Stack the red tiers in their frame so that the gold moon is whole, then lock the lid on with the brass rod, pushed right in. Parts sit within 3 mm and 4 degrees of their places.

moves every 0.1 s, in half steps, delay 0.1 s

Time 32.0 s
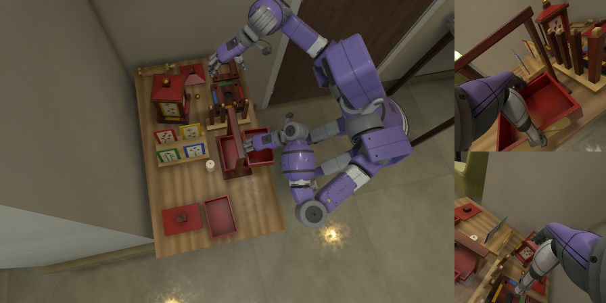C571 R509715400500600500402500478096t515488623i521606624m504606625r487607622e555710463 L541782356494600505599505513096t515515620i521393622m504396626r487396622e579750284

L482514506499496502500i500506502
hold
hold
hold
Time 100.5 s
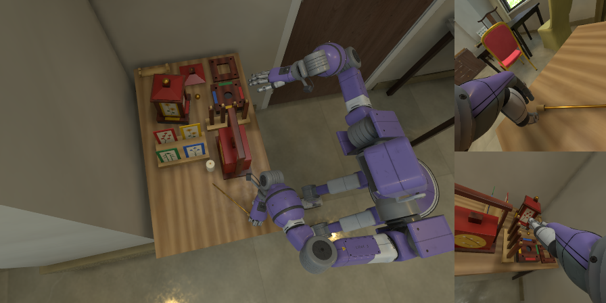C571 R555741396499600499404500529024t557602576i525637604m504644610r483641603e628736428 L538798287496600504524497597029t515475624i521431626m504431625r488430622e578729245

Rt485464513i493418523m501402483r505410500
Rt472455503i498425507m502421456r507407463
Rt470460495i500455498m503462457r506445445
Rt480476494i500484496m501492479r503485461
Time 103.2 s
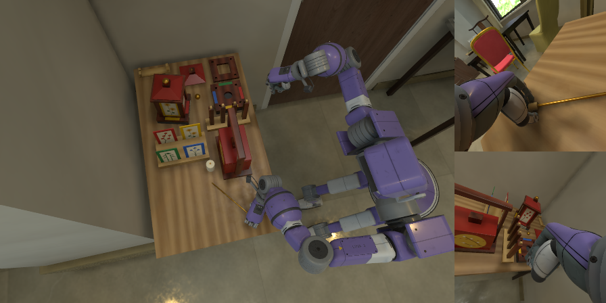C571 R555741396499600499404500529000t521544580i517548624m506544575r490540566e628736428 L535808286496600503535499594023t515475624i521431625m504442625r488430622e578734246

hold
L500502500
Lt501491501i500507500
Li501506501
Lt501492500i502506500m499498501
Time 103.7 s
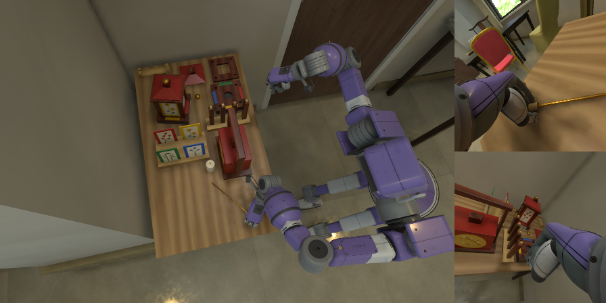C571 R555741396499600499404500529000t521544580i517548624m506544575r490540566e628736428 L535808286496600503535499594018t515472625i521434626m504442625r488430622e578734246

Li502506500
Li502508499m499497500
Li500508499m500497500
Lm501497500
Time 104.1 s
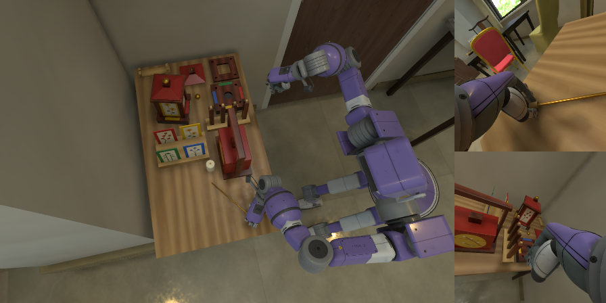C571 R555741396499600499404500529000t521544580i517548624m506544575r490540566e628736428 L535808286496600503535499594012t516467625i523440626m503441626r488430622e578734246

Lt499497500m501500500
Lt499495499m501502500
Lt500493499m500503500
Lt500492498m500505500
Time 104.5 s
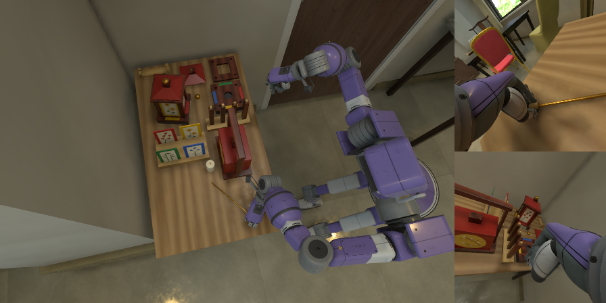C571 R555741396499600499404500529000t521544580i517548624m506544575r490540566e628736428 L535808286496600503535499594011t515467625i523441626m504441625r488430622e578734246

Lt500491497m500505499
Lt501491497m500501500
Lt500499500i498503499m500503500r500503500
Lt501500500m500505500r500505500
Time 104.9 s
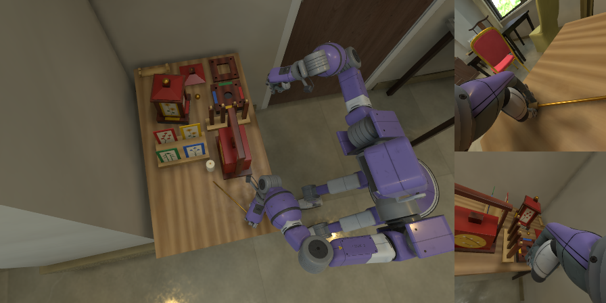C571 R555741396499600499404500529000t521544580i517548624m506544575r490540566e628736428 L535808286496600503535499594008t514465624i523441626m504444625r488430622e578734246

Li498504499r500505500
Lt502490497i499507498m500500499r500509500
Lt502481494i499511497m500500499r500513500
Lt503474491i499514495m500502498r500514500
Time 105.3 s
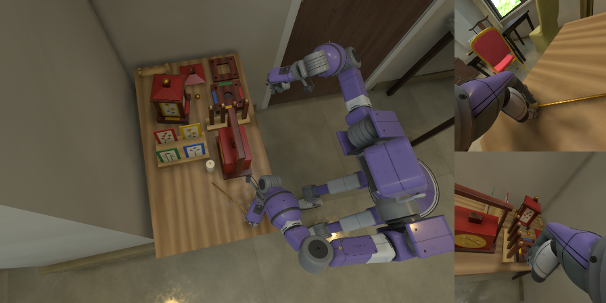C571 R555741396499600499404500529000t521544580i517548624m506544575r490540566e628736428 L535808286496600503535499594008t515467625i522442626m504447625r488438622e578734246

Lt503477491
Li498516494m500505498
hold
Lt504479492
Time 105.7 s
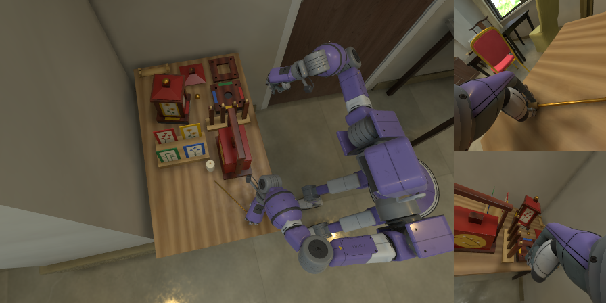C571 R555741396499600499404500529000t521544580i517548624m506544575r490540566e628736428 L535808286496600503535499594005t513464624i522441627m504447625r488450622e578734246

hold
R498500499500498500500 L500500500
R494506493501492503500 L500484500
R489512485502486505500 L500464500i499517493m501503498e501472498
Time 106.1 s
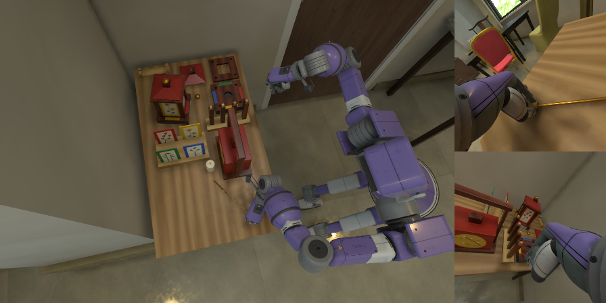C571 R555741396499600498404500528000t521544580i517548624m506544575r490540566e628736428 L535808286496600503535499594005t513464624i521441627m503448625r488450622e578734246

R481522473503478508500 L500444500t503486495i499514495m501501499
R474528463503470510500 L501434498
R466536456502464512500 L500438494497504503500
R464538451501464513500 L499446491492508508500t503483494i498515494
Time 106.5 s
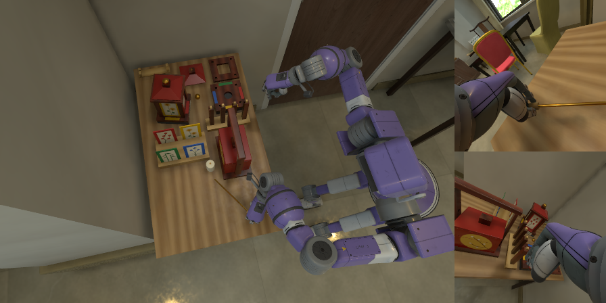C571 R550746390494600500401494510000t521544580i517548624m506544575r490540566e629736428 L535796286496600503535499594005t513464624i522441627m504447624r488450622e578726244

R465542444500464515500 L502456486488514513500t504481493i498516494m500502499
R466544441497464518500 L502460479484518517500t504479492i498518493m500503499
R474546437495466522500 L502468475481522520500e509460489
R479544435496470526500 L502470475480524522500
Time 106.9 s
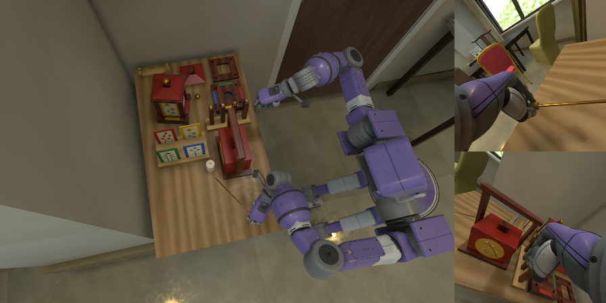C571 R542755378483598496403483485000t521544580i517548624m506544575r490540566e630737428 L535787282486599494544512589005t513464624i521441627m504447624r488450622e580719241

R479540440496476524500 L504474474482524523500
R472540447496480520500e490506498 L503474471485524526500
R457534463497488514500 L503476471487524525500
R443530475497494507500 L503476471487526525500
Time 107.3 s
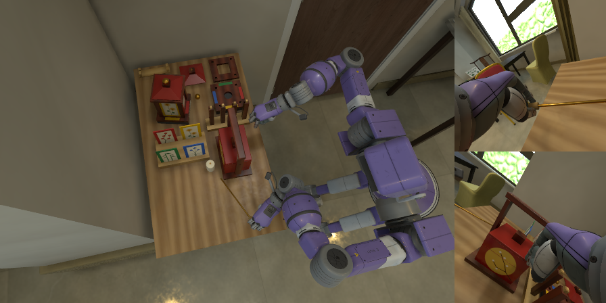C571 R537764366469595490410468470000t521544580i517548624m506544575r490540566e627737428 L535781276467593486556531577005t513464624i521441627m504448624r488450622e583713236

R445520486 L503476473490526524500
R454516490 L503478471493528527500e518496451
R474508496 L503478471495528528500e519506443
L504480474495526528500
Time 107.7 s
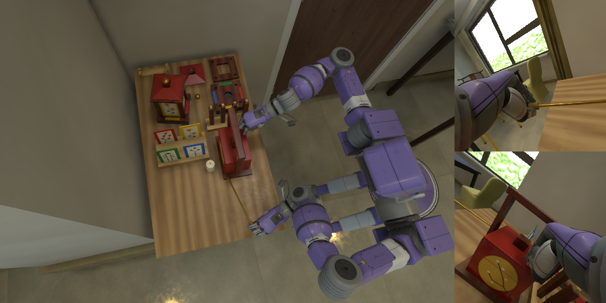C571 R526767363468594489411466469000t521544580i517548624m506544575r490540566e619735427 L535776270448585488562547563005t513464624i521441627m504448624r488450622e587711226

L506482481495524528500e517512453
L505484487496522531500e513532458
L507490494494516534500e501546470
L508492501494512534500e495550487
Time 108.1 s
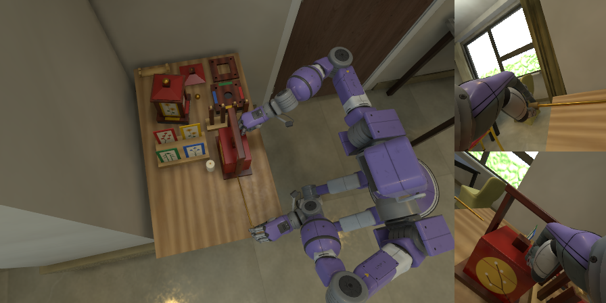C571 R526768363468594489411466469000t521544580i517548624m506544575r490540566e619735427 L536772267430571496560562550005t513464624i521441627m504447624r488450622e589716218

Re501500498 L507494514495510533500m500502499e490552498
L502496520497506527500e487548505
L500498526499504519500e488548508
L497500527500502511500e490540509
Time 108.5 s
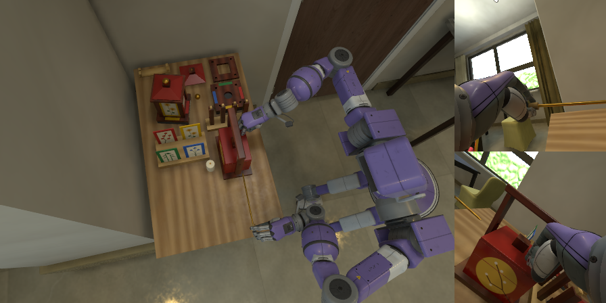C571 R526768363468594489411466469000t521544580i517548624m506544575r490540566e619735427 L536770270416555498548575545005t513464624i521441627m504447625r488450622e587726218

L497498518e494526508
L499500508499500502500
hold
L500500500
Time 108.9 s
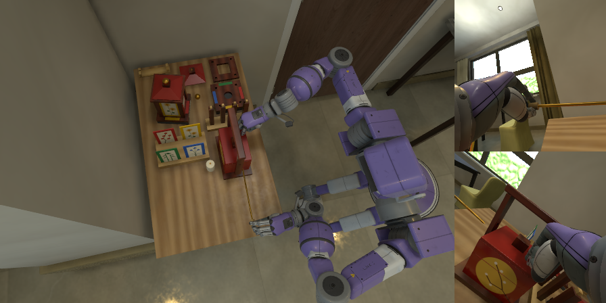C571 R526768363467594489411466469000t521544580i517548624m506544575r490540566e619735427 L536770273415552498546577544005t513464624i521441627m504447625r488450622e586729220

hold
hold
R494508500 L495490502
R490514498 L490482504502500501500m500501500e503498493
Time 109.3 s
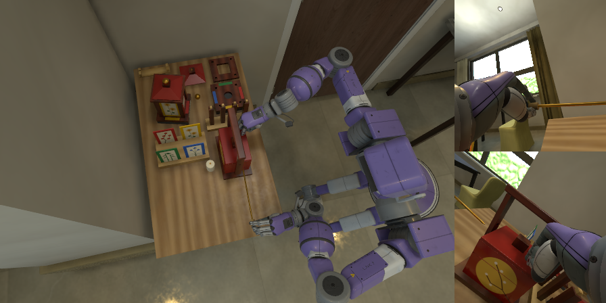C571 R526768363467594489411465469000t521544580i517548624m506544575r490540566e618735427 L536770273415552498546577544005t513464624i521441627m504447625r488450622e586729219

R490516498 L487480505e505506489
R496516498 L489484506e503508493
R503518499 L492488503e502502494
R510522497
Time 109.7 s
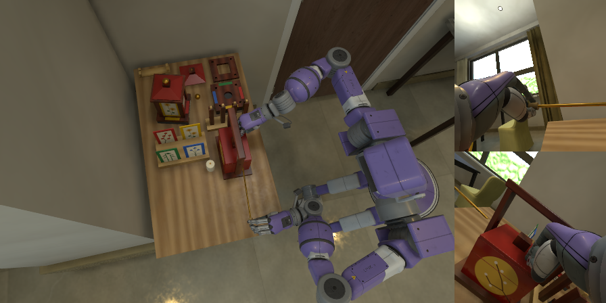C571 R524771363467594489412465469000t521544580i517548624m506544575r490540566e618735427 L533766274415552498546577545005t512464624i521441627m503447625r488450622e587730218

R512532498
R512542496 Lt505486496i499515495m501500500
R509542495500500494500
R506542496i501494498
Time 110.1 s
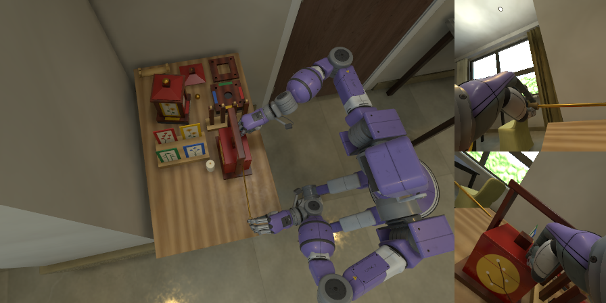C571 R526771363464593488413462469000t521544580i516554626m506544575r490540566e620735427 L534765274414552498546577545005t513464624i521440627m504446625r488450622e587730218

hold
Ri502491497
Ri502490497
Ri502489497
Ri502488496
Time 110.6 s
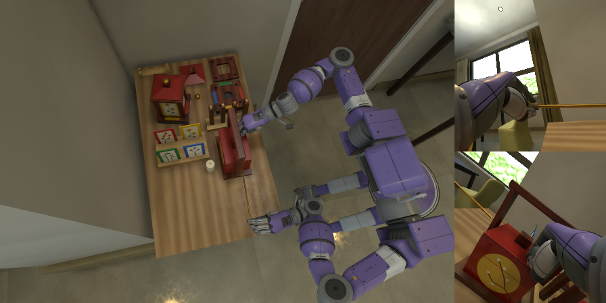C571 R526771363464592488413462470000t521544580i516555626m506544575r490540566e620735427 L534765274414552498546577545006t513464624i521441627m504446625r488450622e587730218

Ri502487496
Ri502488496
Ri502487496
Ri503484495 L496502500
Ri503484494 L494504500
Ri503483494
